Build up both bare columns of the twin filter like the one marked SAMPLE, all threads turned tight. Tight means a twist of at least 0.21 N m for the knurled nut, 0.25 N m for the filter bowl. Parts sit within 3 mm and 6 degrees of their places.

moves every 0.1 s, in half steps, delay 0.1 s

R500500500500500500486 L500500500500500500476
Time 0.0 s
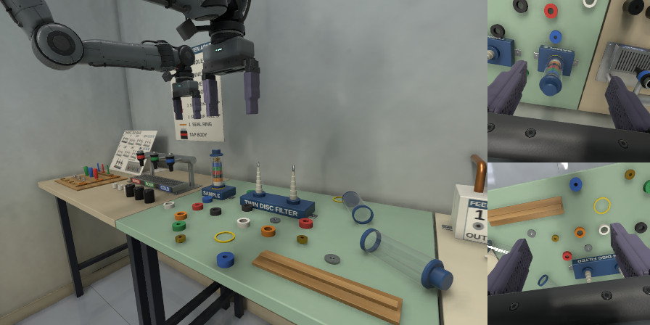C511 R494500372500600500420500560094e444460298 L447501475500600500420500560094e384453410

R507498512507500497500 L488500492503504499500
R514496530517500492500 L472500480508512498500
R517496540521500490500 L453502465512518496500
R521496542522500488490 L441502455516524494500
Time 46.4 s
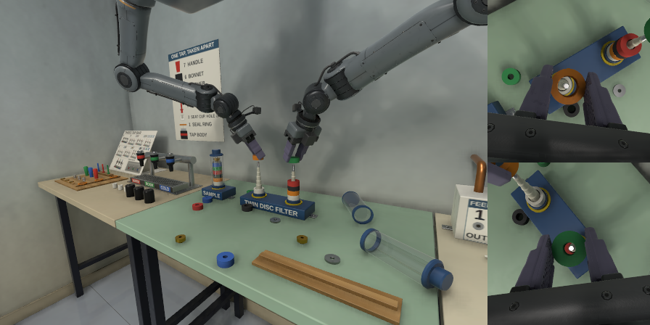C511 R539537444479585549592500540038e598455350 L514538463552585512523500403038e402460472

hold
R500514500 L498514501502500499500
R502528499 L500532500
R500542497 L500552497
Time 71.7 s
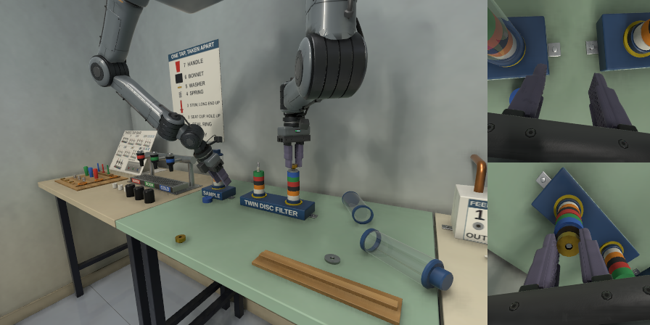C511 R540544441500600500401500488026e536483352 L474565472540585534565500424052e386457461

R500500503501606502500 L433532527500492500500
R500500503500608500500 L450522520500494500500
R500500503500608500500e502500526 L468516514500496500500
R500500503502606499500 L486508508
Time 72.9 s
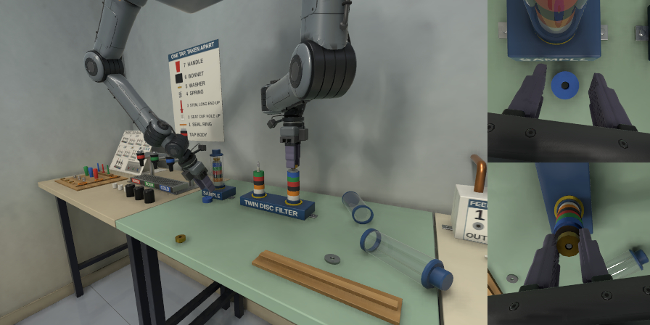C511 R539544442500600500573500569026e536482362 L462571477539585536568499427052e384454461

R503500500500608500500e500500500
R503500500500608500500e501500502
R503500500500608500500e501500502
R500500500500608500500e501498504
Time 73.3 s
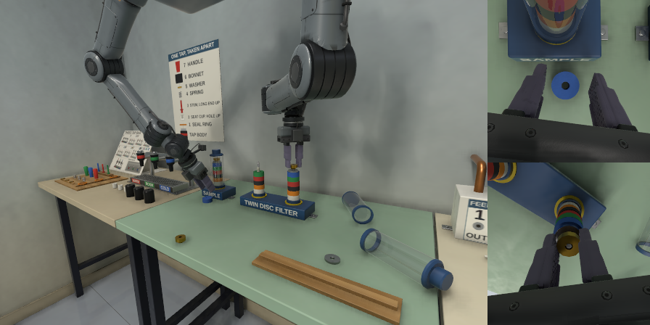C511 R540544442500600500600500492026e536482362 L461571477539585536568500427052e384454461

R500500500500606500500e500498507
R500500500500608500500e499498508
R500500500500602500511e498498511
R500500500500562500500
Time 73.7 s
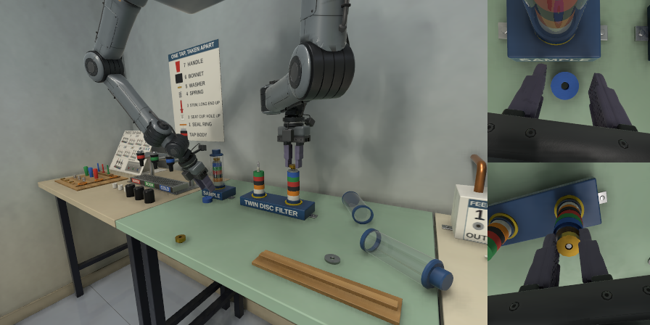C511 R540544442500600500563500422026e536482364 L462571477539585536568500427052e384454461

R500500500500520500500
hold
hold
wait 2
R500500500500454500500 L500514500
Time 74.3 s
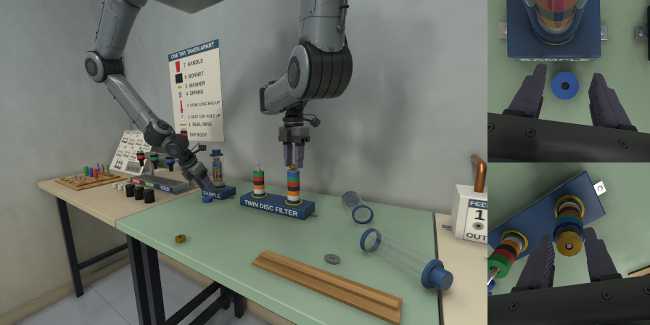C511 R540544442500600500556500417037e535482364 L462571477539585536568500427052e384454461

R500500500500408500500 L500528500
R502500499500394500500 L500536497
R500500500500392500500 L500538500501500502460
R500500500500392500500 L498532501501500502460
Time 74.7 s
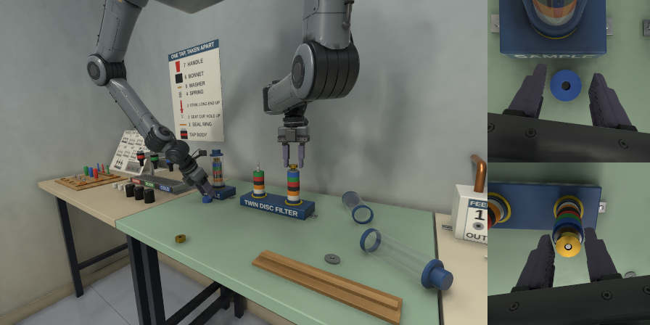C511 R540544442500600500598500479037e537483359 L461578477539585536568500427052e387459458

R500500500500392500500 L500522500500500500460
R497500500501394502500 L500510500
R499500498501394502500 L498504501500500500460
R502498499500394500500
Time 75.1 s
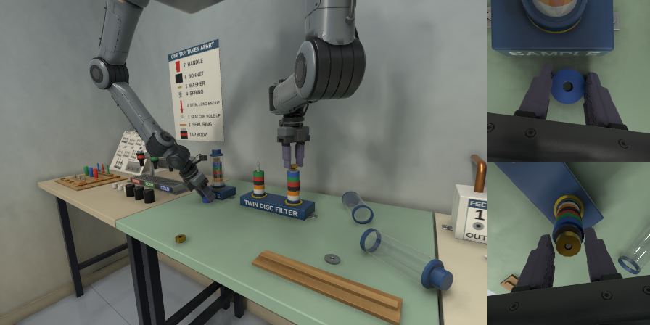C511 R540544442500600500581500559037e537483355 L462581477539585536568500427039e389461458

R500500500500394500500
R500500503501392502500
R500500500501392502500
R500500500500394500500
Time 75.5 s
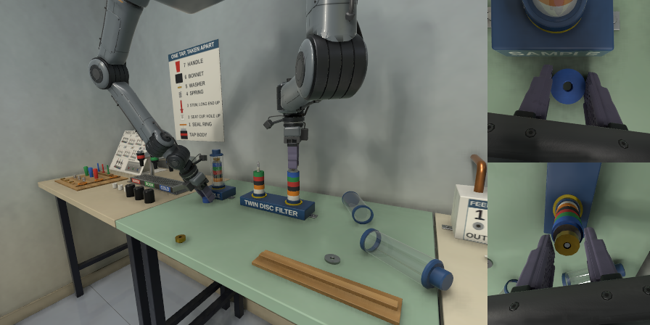C511 R540544442500600500510500599037e536483352 L462581477539585536568500427039e389461458

R500500500500394500500
R500498500500394500500
R499500498500394500500
R500500500500392500500
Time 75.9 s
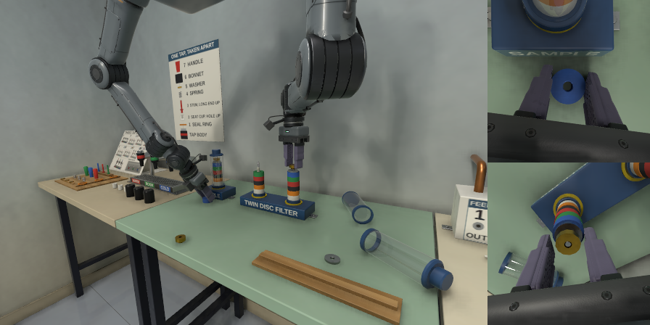C511 R540544442501600500433500575037e535483351 L462581477539585536568500427039e389461458

R500500500498392501500
R500500500498394501500
R500500500500394500500e496498518
R500500500500392500500
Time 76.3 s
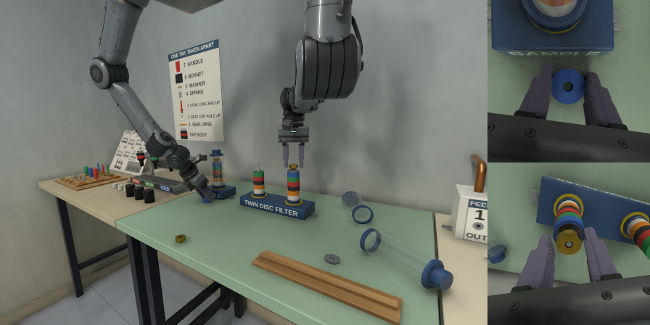C511 R540544442500600500400500501037e535483354 L462581477539585536568500427039e389461458

R500498500500392500500
R499500498500394500500
R500500500498394501500
R501500502498394501500
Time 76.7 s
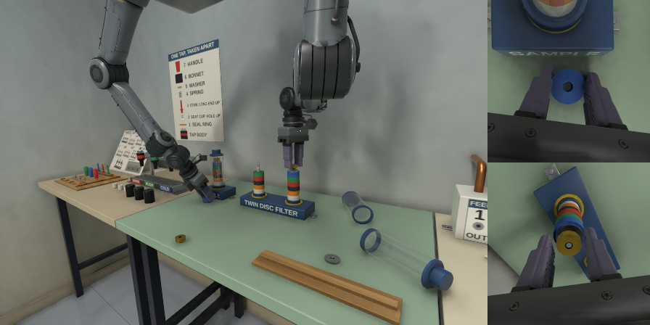C511 R540544442500600500433500426037e535483358 L462581477539585536568500427039e389461458

R500500500500394500500
R499500498500394500500e506498515
R500500500500398500463e500498507
R500500500500428500500
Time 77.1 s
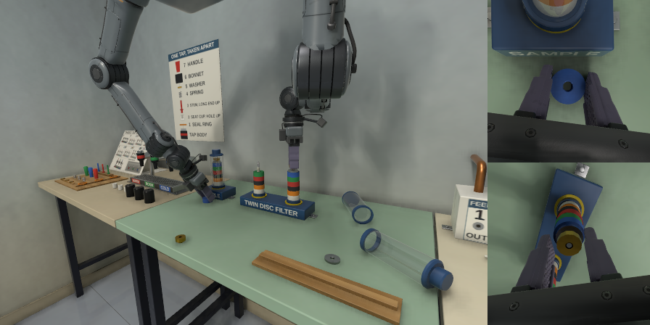C511 R540544442500600500508500400037e536482362 L462581477539585536568500427039e389461458

R500500500500460500500e498500501
R500500500500484500500
R498500501500496500500
hold
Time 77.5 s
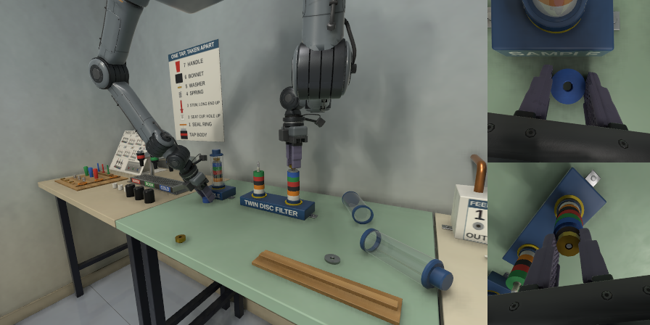C511 R540544442500600500526500403027e536482362 L462581477539585536568500427039e389461458

hold
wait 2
R498500501500548500500
R498500501500594500500
R498500501500606500500
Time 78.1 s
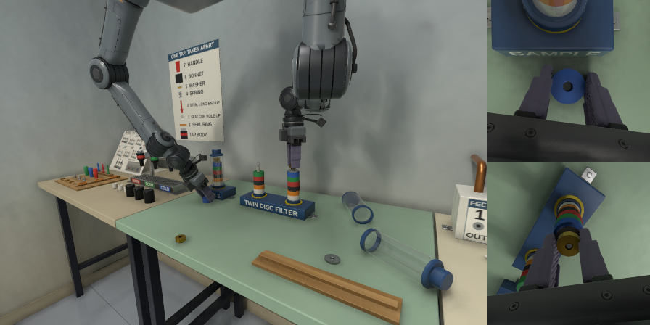C511 R540544441500600500491500400027e535482359 L462581477539585536568500427039e389461458

R498500501501608502500
R498500501501610502500
R500500503501610502500
R500500503501610502500
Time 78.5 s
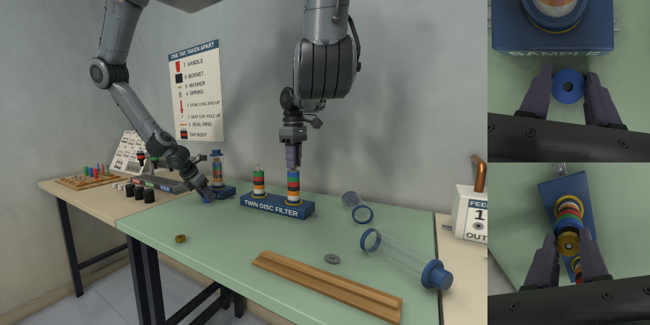C511 R540544441500600500421500439027e534483354 L462581477539585536568500427039e389461458

R500500503500610500500
R500500503500610500500
R501500504501610502500
R501500504503610500500
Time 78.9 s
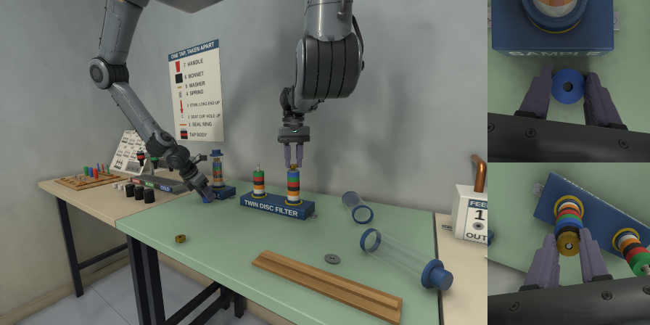C511 R540544441500600499402500518027e535483352 L462581477539585536568500427039e389461458

R501500504502610499500
R502500503502610499500
R501500502500610500500
R501500502500610500500
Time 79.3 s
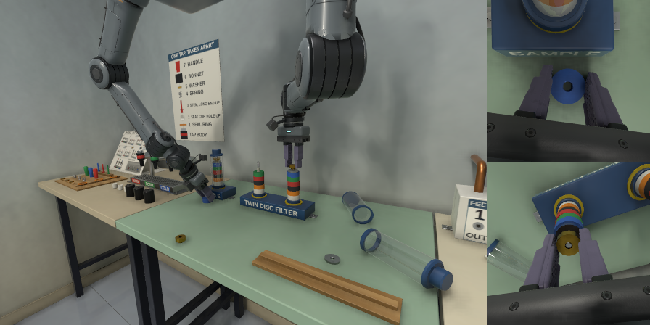C511 R540544441500600499448500586026e536483352 L462581477539585536568500427039e389461458

R501500502502608499500
R501500502502608499500
R501500502500608500500
R501500502500608500500
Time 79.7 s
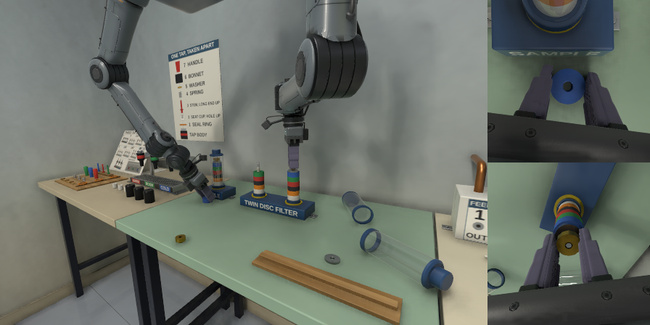C511 R540544441500600500529500596026e536483354 L462581477539585536568500427039e389461458

R501500502502606499500
R501500502500606500500
R501500502500608500500
R501500502502608499500
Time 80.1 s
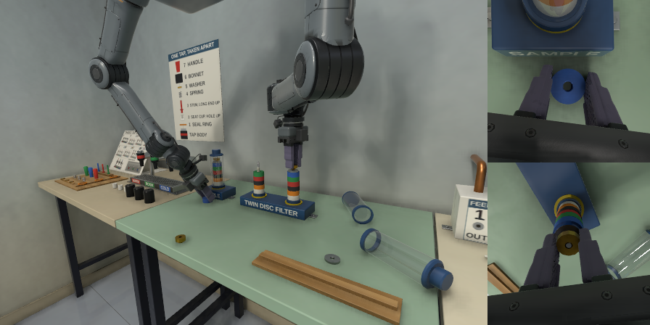C511 R540544441500600499590500543026e537483358 L462581477539585536568500427039e389461458

R501500502502608499500
R501500502500608500500e492498519
R501500502500606500500e493498510
R501500502500608500500e494500512
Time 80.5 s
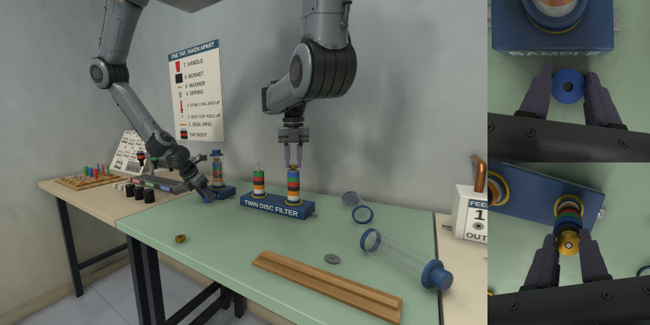C511 R540544441500600500592500462026e536482362 L462581477539585536568500427039e389461457

R501500502500600500511
R501500502500562500500e496500508
hold
R501500502500502500500
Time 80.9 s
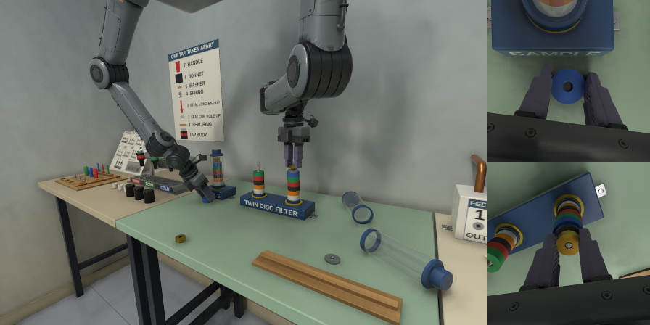C511 R540544442500600500563500423033e535482364 L462581477539585536568500427039e389461457

hold
hold
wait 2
R499500498500454500500
R500500500500408500500
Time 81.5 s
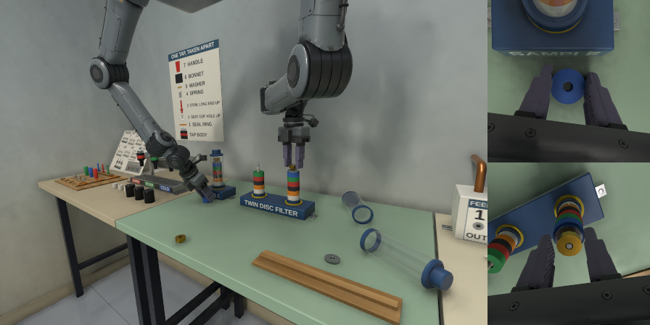C511 R540544442500600499574500433037e536482363 L462581477539585536568500427039e389461457

R502502499500394500500
R500500500501392502500
R499500498503392500500
R500500500502394499500
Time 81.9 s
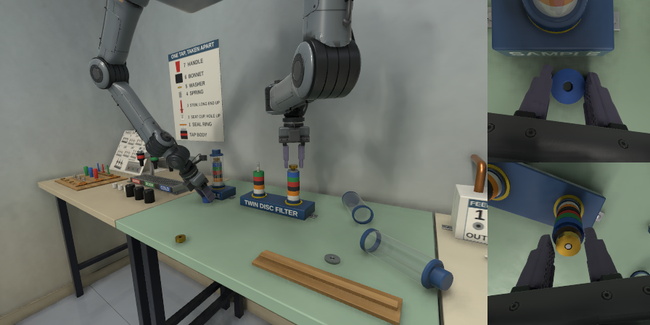C511 R540544442500600500600500510037e536483357 L462581477539585536568500427039e389461457

R500500500500394500500
R500500500500394500500
R499500498501392502500
R500500500501392502500
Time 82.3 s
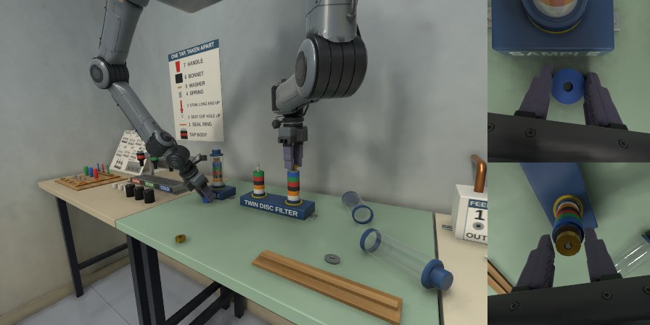C511 R540544442500600500559500581037e536483353 L462581477539585536568500427039e389461457

R498500501500394500500
R500500500500394500500
R502500499500394500500
R500500500500394500500
